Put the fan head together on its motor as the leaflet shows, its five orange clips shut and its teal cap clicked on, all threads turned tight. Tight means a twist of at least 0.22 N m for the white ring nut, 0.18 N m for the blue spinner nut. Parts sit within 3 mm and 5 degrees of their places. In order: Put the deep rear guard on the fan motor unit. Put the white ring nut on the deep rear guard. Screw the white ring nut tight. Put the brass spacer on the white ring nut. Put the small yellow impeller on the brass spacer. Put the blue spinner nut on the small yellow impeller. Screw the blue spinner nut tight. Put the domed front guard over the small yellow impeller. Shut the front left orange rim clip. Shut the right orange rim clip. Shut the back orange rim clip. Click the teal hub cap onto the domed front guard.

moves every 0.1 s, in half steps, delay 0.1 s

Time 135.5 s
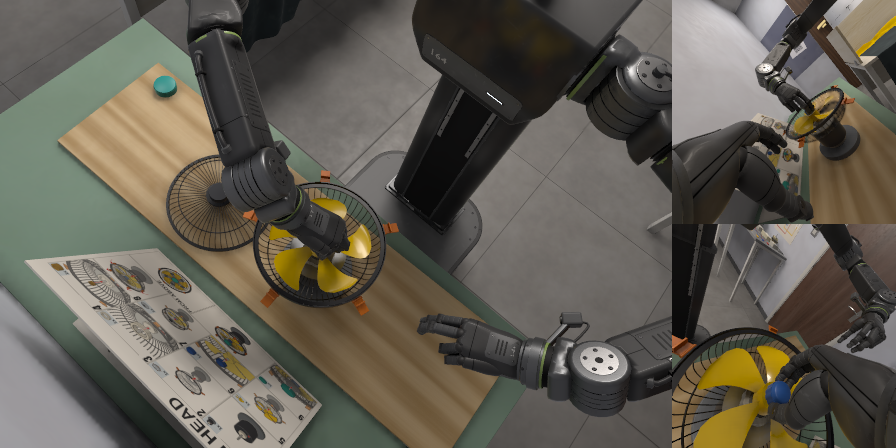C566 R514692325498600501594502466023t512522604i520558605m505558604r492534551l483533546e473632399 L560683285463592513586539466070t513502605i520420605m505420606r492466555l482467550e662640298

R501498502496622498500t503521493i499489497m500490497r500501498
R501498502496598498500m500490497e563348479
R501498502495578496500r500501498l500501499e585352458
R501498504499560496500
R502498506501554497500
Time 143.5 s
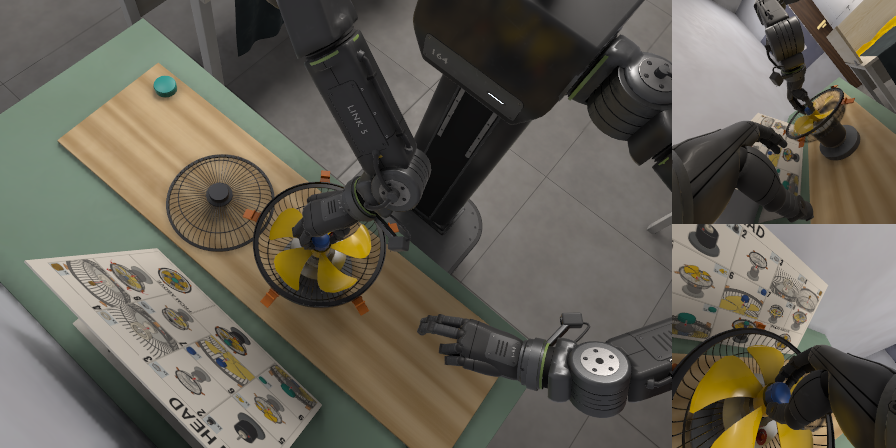C566 R514692324500600500401500487023t514522604i520557605m505557605r491536547l482535543e501604377 L560683284464592513586539467070t513502605i520420605m505420606r492466555l482467550e661640298

Rt500499500m500501500e504496499
R499498503500496500500t500499500i500502500m500502500
R499498503500488500500t500499500i500503500m500503500
R499498503500454500500t499496500i500505500m500505500r500500501l500500501
R499500503500414500500t499495500r500499503l500499503e450498544
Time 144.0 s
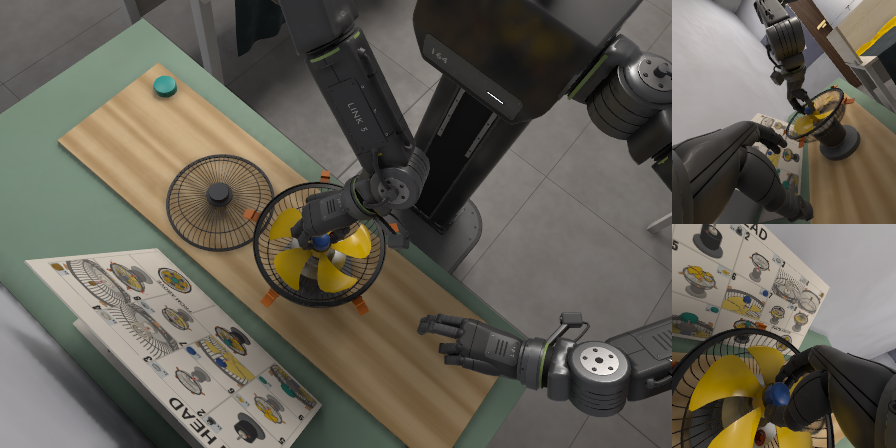C566 R514692325500600500402500483029t514518604i520559605m505560605r491536547l482535543e501603378 L560683284464592513586539467070t513502605i520420605m505420606r492466555l482467550e661640298

R501500504500380500500e409522570
R501498504500364500500t499499500r500498505l501499505
R501498504499358498500i500501500r500500503l500500503
R501498504499356498500r500500503l500500503e415528595
R502498506499356498500r500500502e423538592
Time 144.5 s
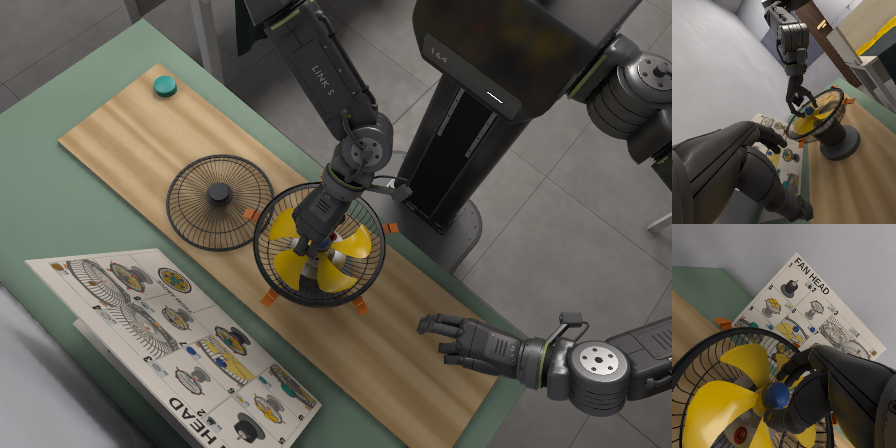C566 R514693325500600501443501418036t513515604i520563605m505563605r491535552l482534548e487605389 L559683285464592513586539467070t513502605i520420605m505420606r492466555l482467550e661640298

R502498506497358499500e433544583
R498498504496370498500r500500502l501500501e460526554
R496496501493388497500e475520534
R496494498493400497500r500500501
R498494494493402497500r500499501l500499501
